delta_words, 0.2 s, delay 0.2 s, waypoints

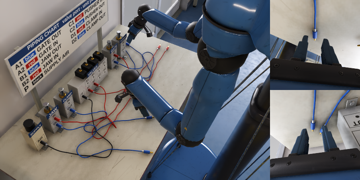R 16 967 1232, -30 94 18, -52 0 -86, 34. L 90 968 717, 34 94 -1, 2 0 100, 34. Base. Camera 1030, 3 76 65, 100 -4 0

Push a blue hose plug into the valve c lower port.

R left 6 down 22 away 7 cw 6 close 7 L left 1 up 1 tipaway 0 B500500500
